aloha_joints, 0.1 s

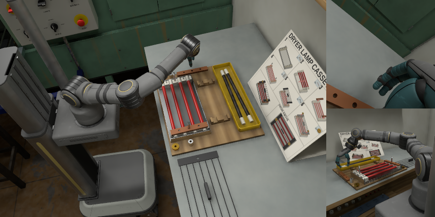R joints 33 78 92 76 -57 65 -38, 548 183 91, -1 0 -100, 21 98 -1, 32, tips 13 17 105, 20 61 106, 5 62 106. Torso joints 521. Base. Camera 460 -816 1009, -6 63 -78, 99 -8 -13
[0.579, 1.367, 1.610, 1.325, -0.995, 1.138, -0.668, 0.40, 0.013, 0.017, 0.105, 0.020, 0.061, 0.106, 0.005, 0.062, 0.106, 0.521, 0.000, 0.000, 0.000]

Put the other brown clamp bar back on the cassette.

[0.466, 1.492, 1.609, 1.157, -0.979, 1.260, -1.000, 0.40, 0.012, 0.017, 0.105, 0.020, 0.061, 0.106, 0.005, 0.062, 0.106, 0.521, 0.000, 0.000, 0.000]
